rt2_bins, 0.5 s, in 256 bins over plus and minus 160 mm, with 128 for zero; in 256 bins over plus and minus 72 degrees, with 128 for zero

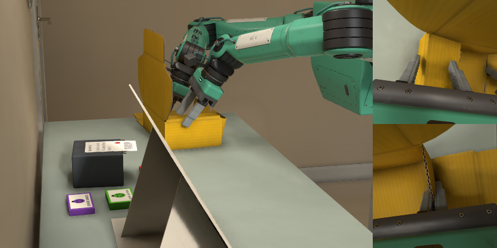R 640 -113 19, 43 2 -90, 4 -100 0, 2. L 628 107 85, 52 -21 -82, 0 -97 25, 54. Base. Camera 1025 1624 495, -25 -93 -26, -97 26 0

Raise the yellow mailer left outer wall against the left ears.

0 128 128 125 128 128 128 255 125 141 164 128 129 128 133 128 128 128
